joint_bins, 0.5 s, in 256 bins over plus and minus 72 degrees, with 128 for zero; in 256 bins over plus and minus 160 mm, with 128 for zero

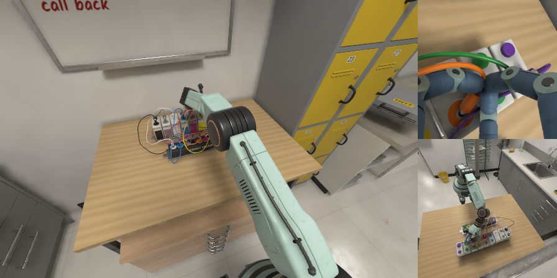R joints -6 55 49 121 -51 -4, 789 -85 145, 51 -61 -60, -76 -65 1, 1, tips 0 -13 134, 7 1 135, -4 4 133. Torso joints 291. Base. Camera 49 184 647, 68 -23 -70, -32 -95 0

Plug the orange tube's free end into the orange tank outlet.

127 128 130 126 129 131 0 128 128 128 128 128 128 128 128 128 128 128 128 128
